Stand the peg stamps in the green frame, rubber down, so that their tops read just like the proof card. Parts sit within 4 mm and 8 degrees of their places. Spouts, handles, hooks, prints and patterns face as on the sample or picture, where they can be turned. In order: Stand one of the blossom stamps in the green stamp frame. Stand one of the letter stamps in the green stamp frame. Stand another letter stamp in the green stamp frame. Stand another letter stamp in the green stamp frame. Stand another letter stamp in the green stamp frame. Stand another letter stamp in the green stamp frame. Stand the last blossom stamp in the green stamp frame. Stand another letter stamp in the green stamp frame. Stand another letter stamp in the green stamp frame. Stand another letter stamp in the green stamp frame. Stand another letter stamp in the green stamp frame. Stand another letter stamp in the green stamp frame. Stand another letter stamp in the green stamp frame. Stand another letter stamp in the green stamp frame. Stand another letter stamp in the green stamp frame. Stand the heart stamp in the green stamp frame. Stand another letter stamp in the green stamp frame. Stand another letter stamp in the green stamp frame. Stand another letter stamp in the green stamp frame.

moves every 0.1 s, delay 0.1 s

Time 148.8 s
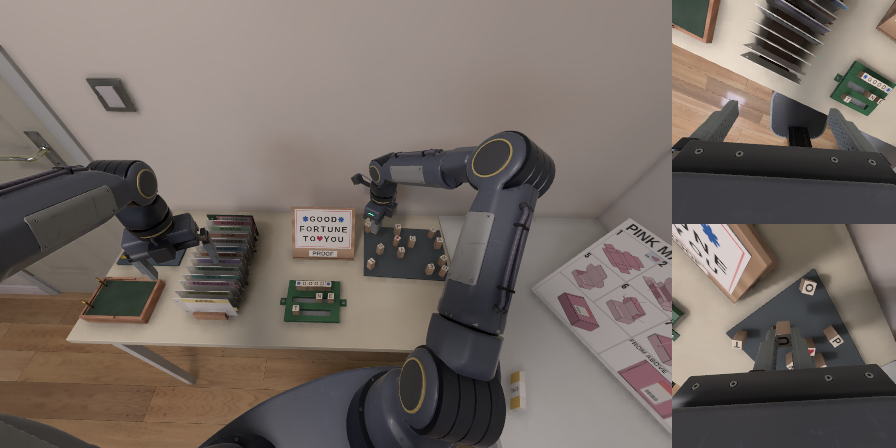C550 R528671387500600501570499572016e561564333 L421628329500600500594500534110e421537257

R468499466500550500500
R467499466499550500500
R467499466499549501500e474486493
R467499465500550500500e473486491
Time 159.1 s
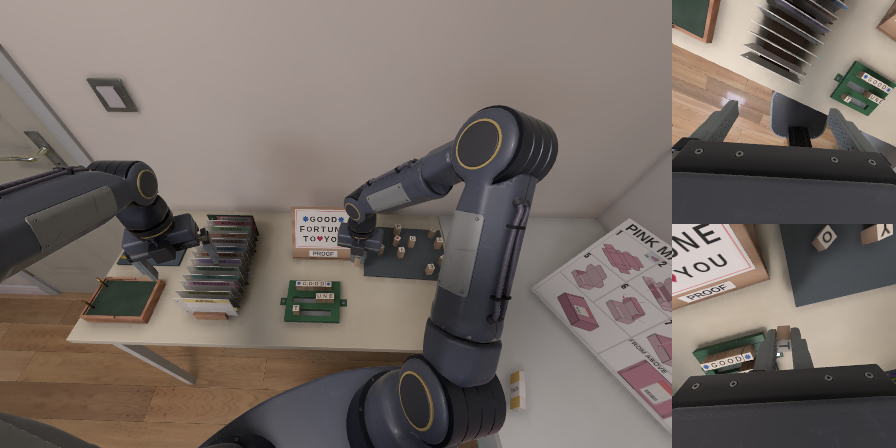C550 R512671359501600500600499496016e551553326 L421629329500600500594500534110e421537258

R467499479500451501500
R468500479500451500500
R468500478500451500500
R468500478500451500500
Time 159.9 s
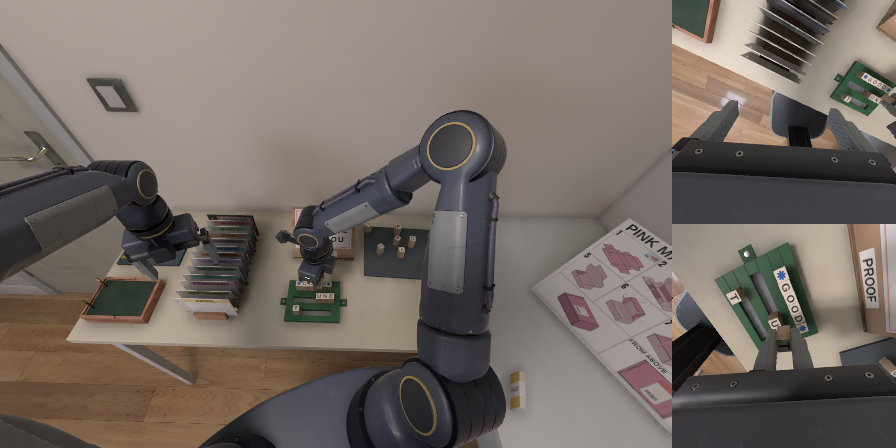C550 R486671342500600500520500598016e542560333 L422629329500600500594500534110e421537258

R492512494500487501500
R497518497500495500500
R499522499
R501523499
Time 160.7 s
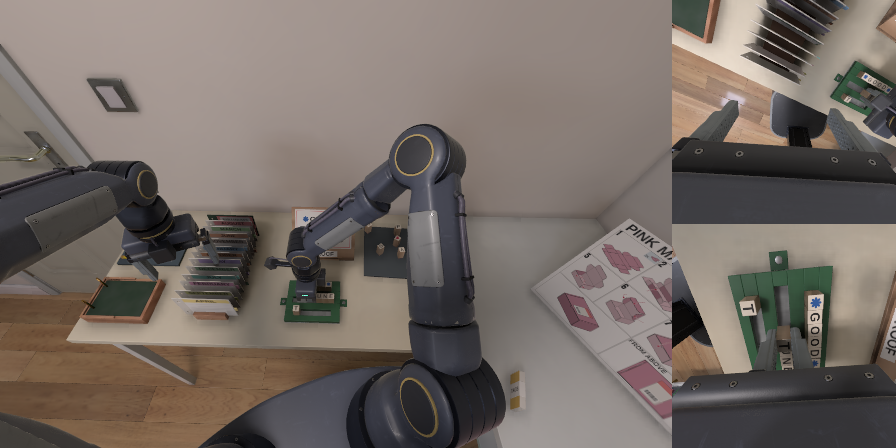C550 R482684340500600500503500600016e535567339 L422629329500600500594500534110e421537257

hold
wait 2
R502501499
R503503499
R502505499
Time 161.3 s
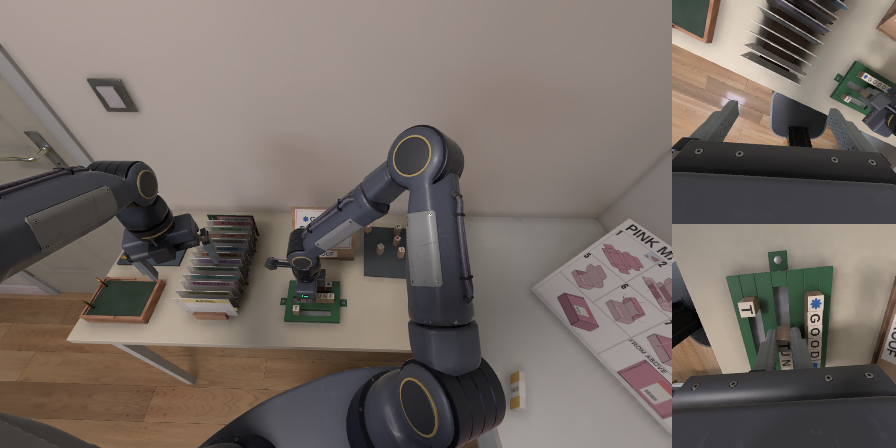C550 R483685340500600500503500600016e535568339 L422629329500600500594500534110e421537258

R501505499
R500504499
R501503499
R501503499
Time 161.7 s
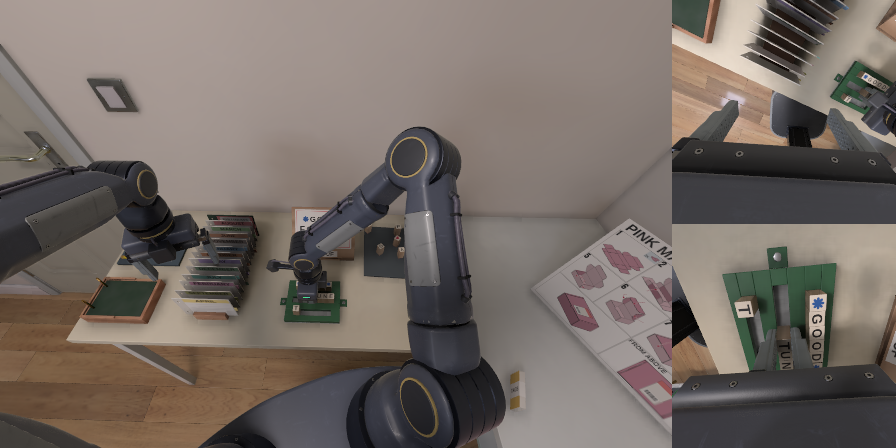C550 R483687340500600500503500600016e534569340 L422629329500600500594500534110e421537258

R502504499
R501503499
hold
hold
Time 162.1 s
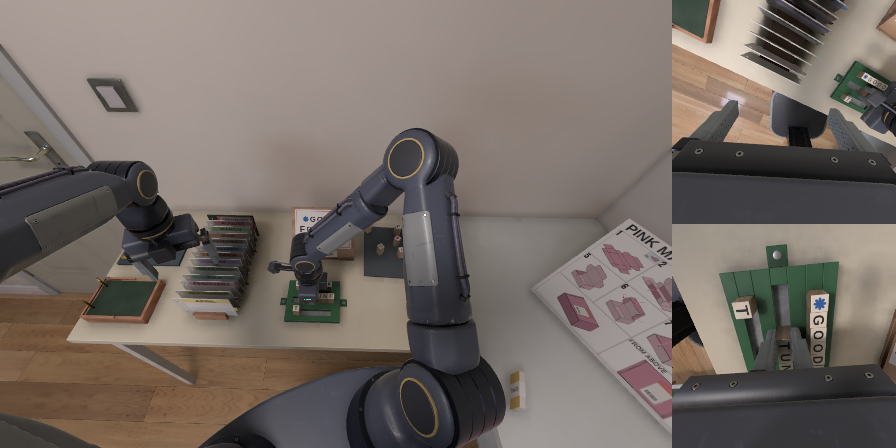C550 R483689340500600500503500600016e533569340 L422629329500600500594500534110e421537258

R500499499500500500510
R500499499500500500509
hold
hold
R501499500
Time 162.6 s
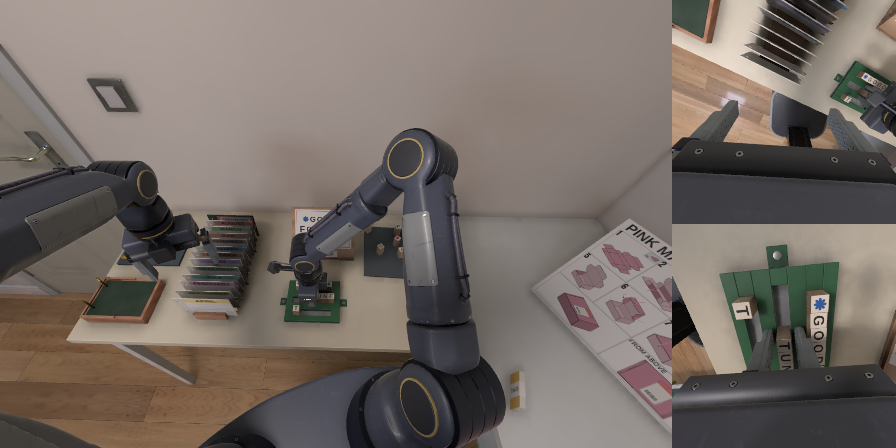C550 R483689340500600500503500600026e533569340 L422629329500600500594500534110e421537258

R501496500
R500492499
R500486499
R502482500
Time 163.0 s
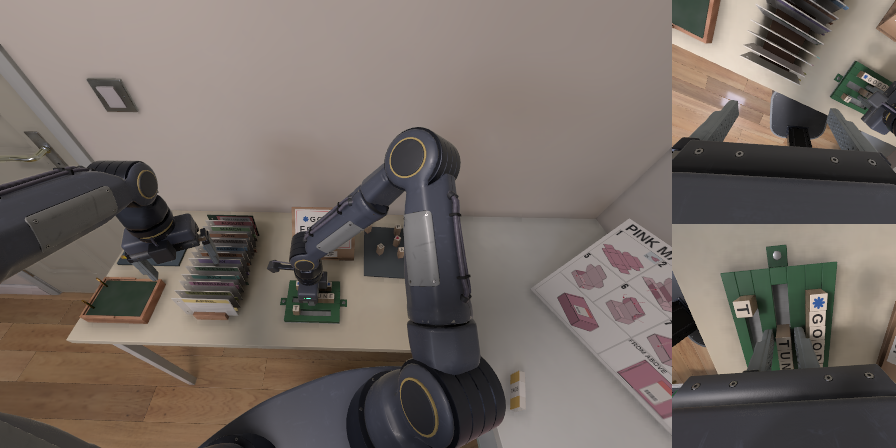C550 R483686340500600500502500600025e535568339 L422629329500600500594500534110e421537257

R508481501500502500500
R515483504500504500500
R530489509500509500500e528492493
R544495512500513500500
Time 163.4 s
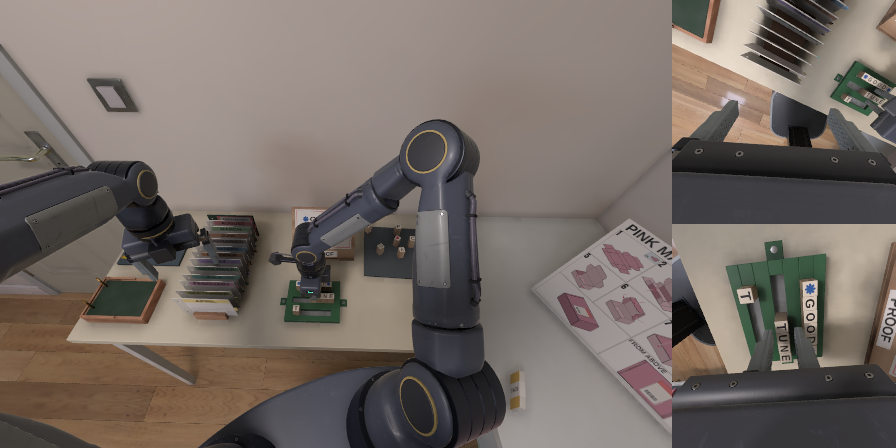C550 R488679342500600500507500600025e543563336 L422629329500600500594500534110e421537258

R554499515500515500500
R557499516500516500500
R558499517500517500500
R559500517500517500500
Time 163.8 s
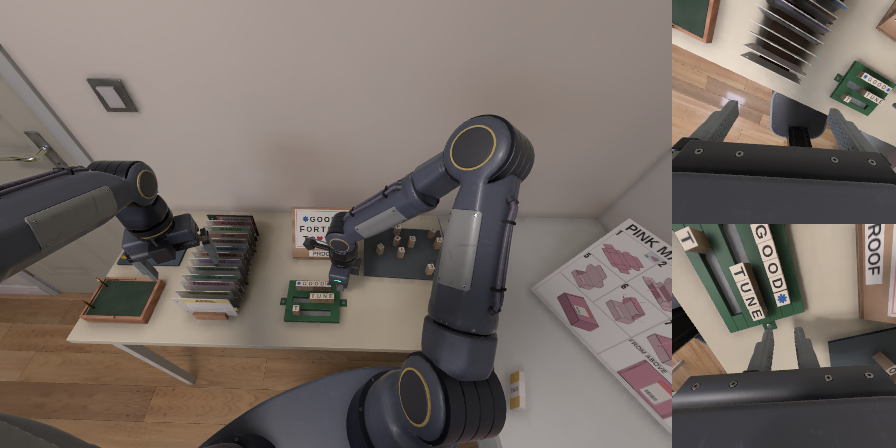C550 R510678349500600500529500596025e559559329 L421629329500600500594500534110e421537258

R559500518500517500500
R560499518500517500500
R559499517500517499500e529501485
R559499517500518499500
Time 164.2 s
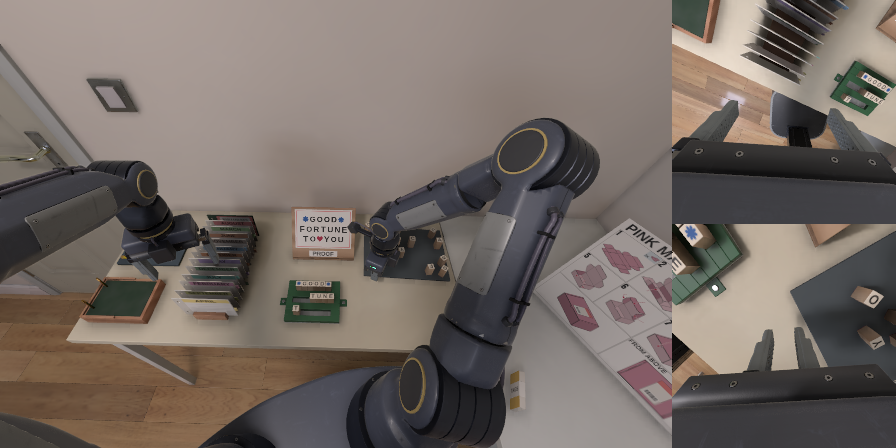C550 R536678357499600500553500585025e572558322 L421629329500600500594500534110e421537258

R557500517500517500500
R560500517501517500500
R559501517501517500500
R557502517500517499500
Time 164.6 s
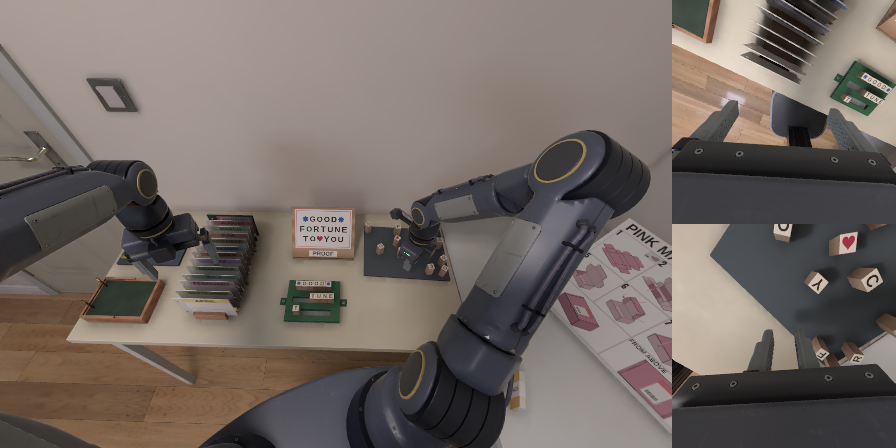C550 R561679364499600500572500569025e581559318 L421628329500600500594500534110e421537257

R553504515500515499500
R544504512500512500500
R529502508500508500500
R514501504500505499500
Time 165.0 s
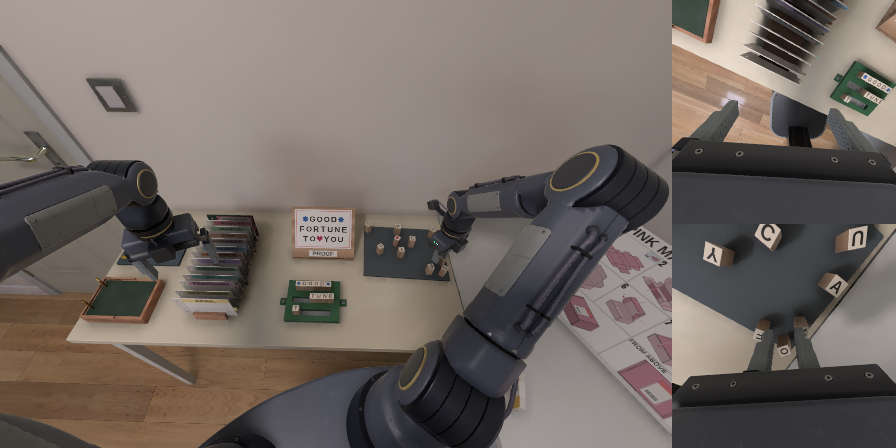C550 R581680370499600500585501553025e587564318 L421628329500600500594500534110e421537257

hold
hold
hold
hold
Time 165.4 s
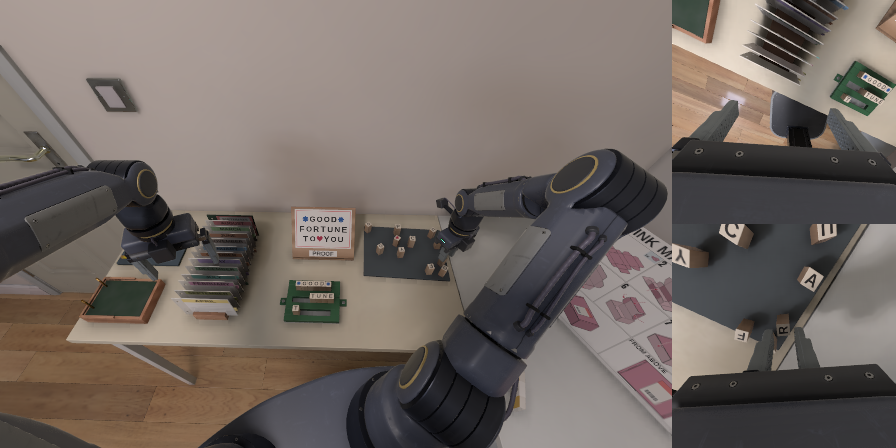C550 R584681371500600500586500550025e587564318 L421628329500600500594500534110e421537258

hold
hold
R499498499
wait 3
R499503499
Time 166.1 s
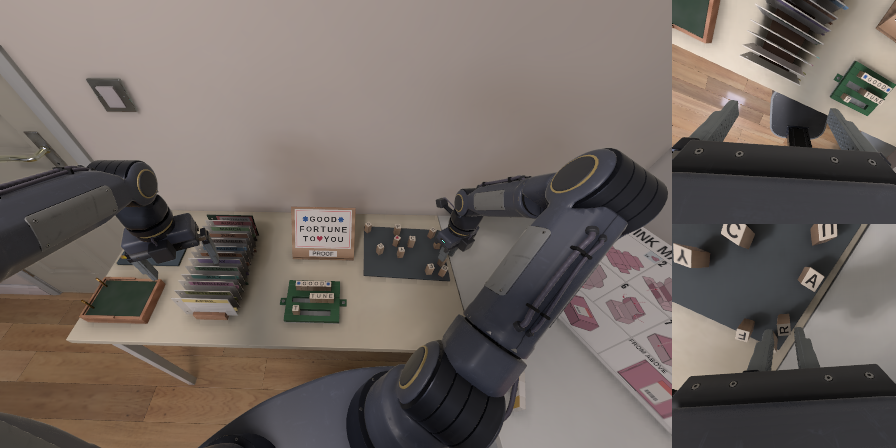C550 R583680371500600500586500550025e587564318 L421628329500600500594500534110e421537258

R500507499
R500511499
R500513499501500500500
R499512499
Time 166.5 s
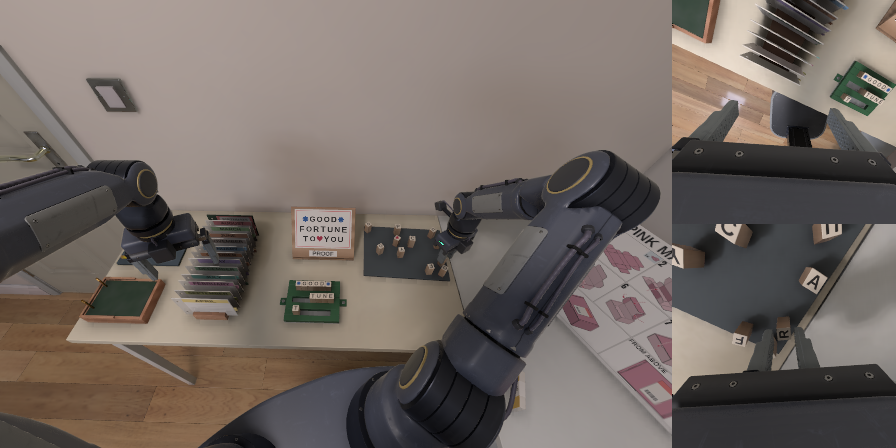C550 R583685371500600500586500551025e587567320 L421628329500600500594500534110e421537258

R500508499
hold
hold
R499499499
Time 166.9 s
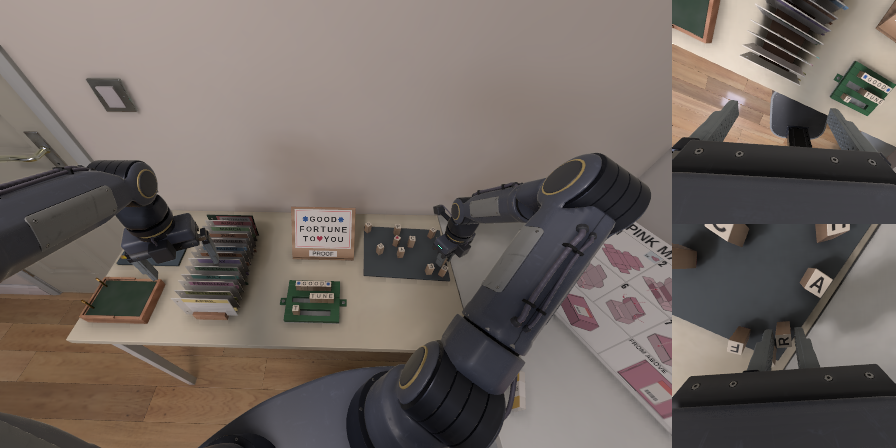C550 R583688371500600500586500550025e587568321 L421628329500600500594500534110e421537258

hold
R499499499500500500475
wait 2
R500499499
hold
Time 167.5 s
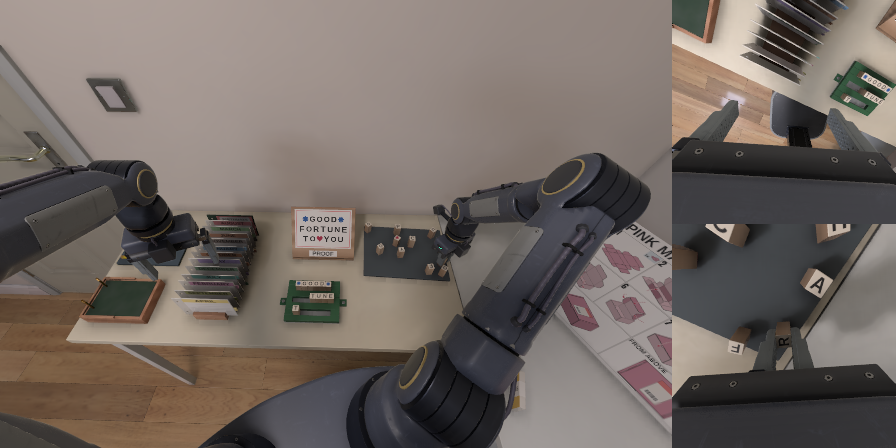C550 R583688371500600500586500550016e587568321 L421628329500600500594500534110e421537258

hold
R500498499
R500493499e503498496
R499486499
R499477499
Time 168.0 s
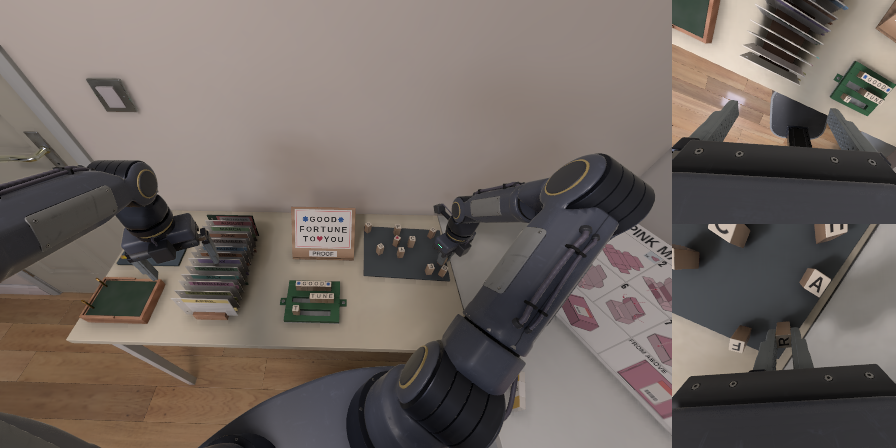C550 R583685371500600500586500550016e588567320 L421629329500600500594500534110e421537258

R498470498500501500500
R491468496500505500500
R480473493500511500500
R463483489500521500500
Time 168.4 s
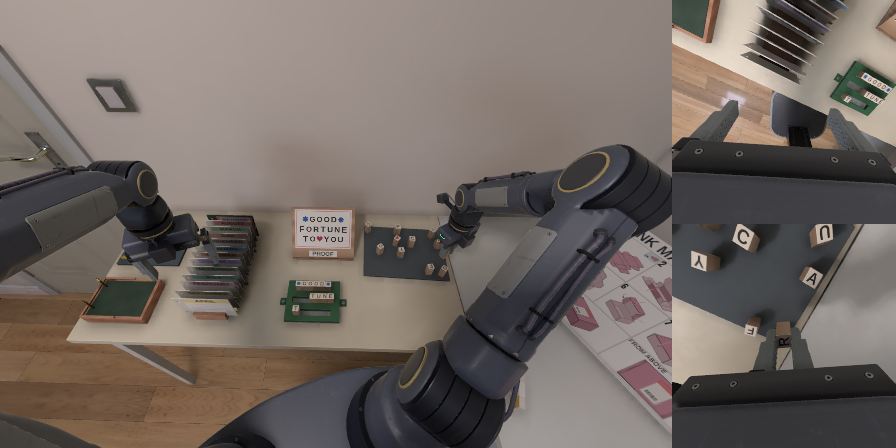C550 R579673370500600500590500543016e584559314 L421629329500600500594500534110e421537258

R449491485500529500500
R440496482500534500500
R437498480500536501500
R435500480500538501500
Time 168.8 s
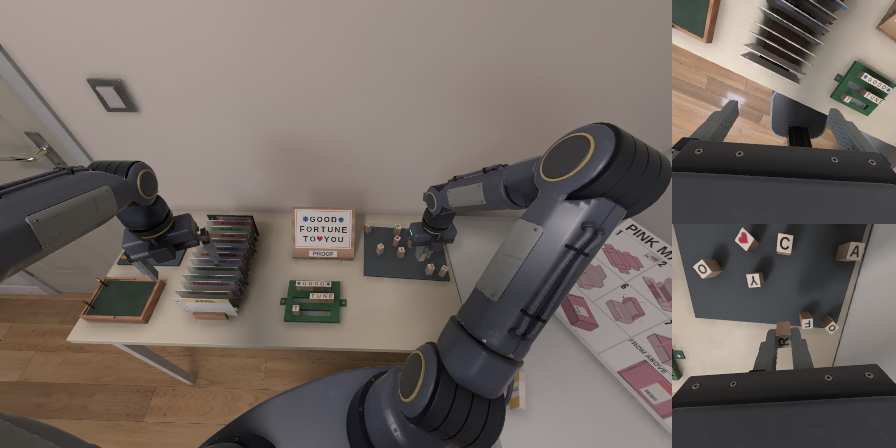C550 R555671363500600500600500497016e572552315 L421629329500600500594500534110e421537258

R435499480500539500500e468493509
R435499481500538500500
R435499480500538501500
R435499480500538501500
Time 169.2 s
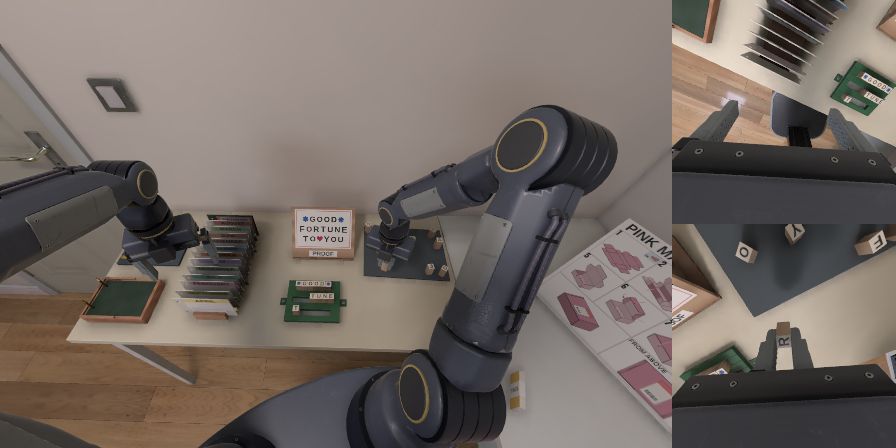C550 R528671355501600500583500445016e557549319 L421629329500600500594500534110e421537258

R434499480500538501500
R435499481500538500500
R436499481500538500500
R438499481500537501500e451502497
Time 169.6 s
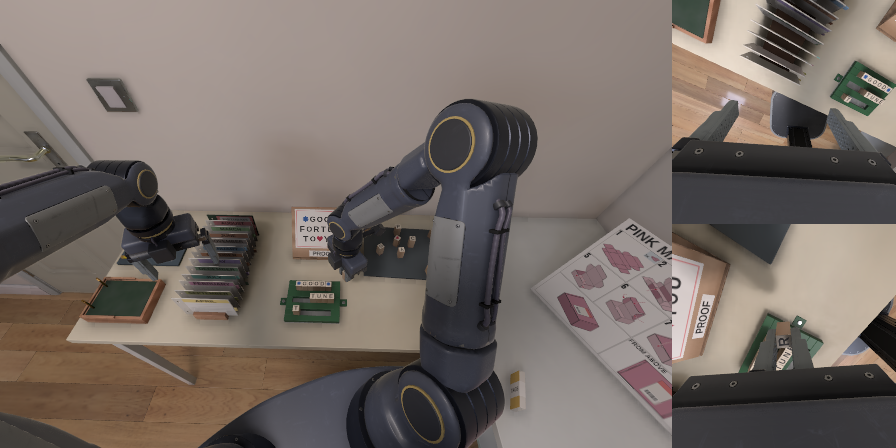C550 R500671347501600500541499409016e535548320 L422629329500600500594500534110e421537258

R440500482500535501500e453503494
R454502486500527500500e461505494
R468505490500519500500e470506496
R483512494500511501500e480508502
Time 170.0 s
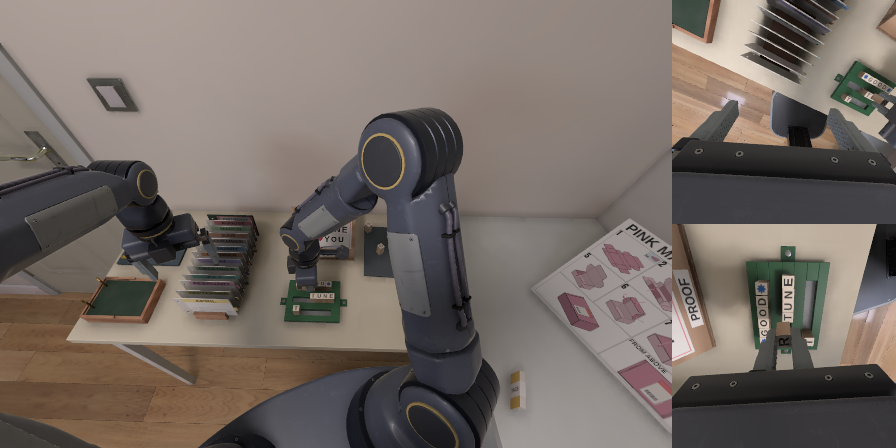C550 R480672341501600500501500400016e518549317 L422629329500600500594500534110e421537258

R494518497e485510507
R500522500e487513510
R501522500e488513510
R501517499e490511508
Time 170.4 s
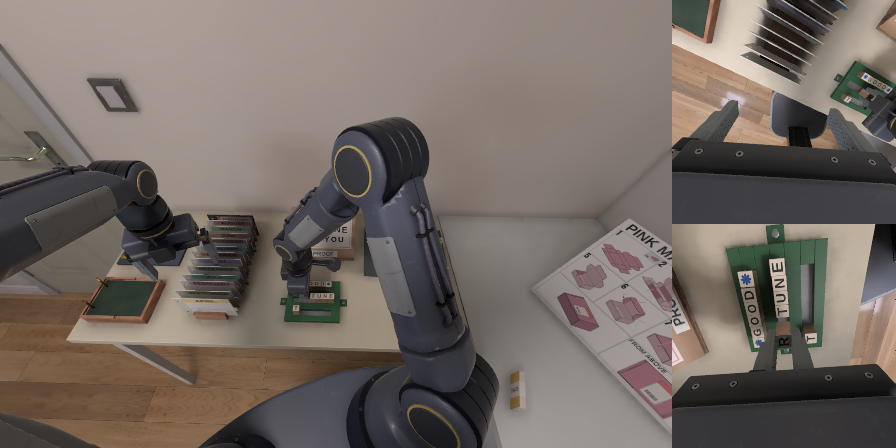C550 R478681341500600499498499400016e512554321 L422629329500600500594500534110e421537258

R501511499e493508505
R500505500e497504503
Re499502502
R501499499
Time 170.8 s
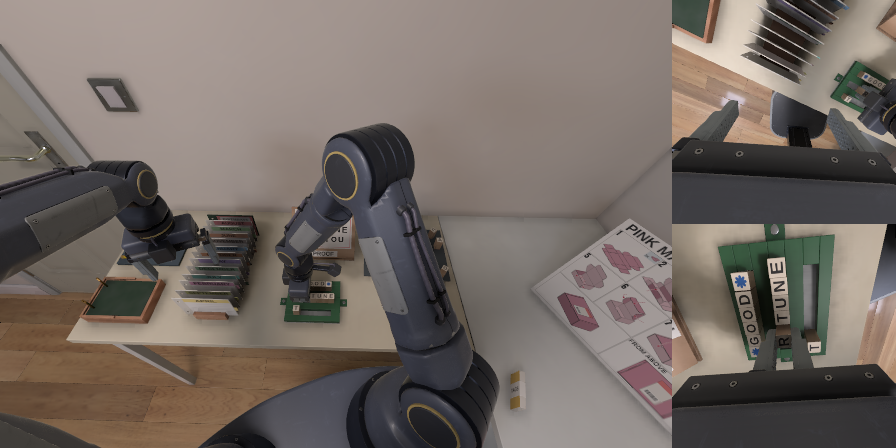C550 R478684341500600499498499400016e510556322 L422629329500600500594500534110e421537258

hold
R501500499
R501501500
R502503500
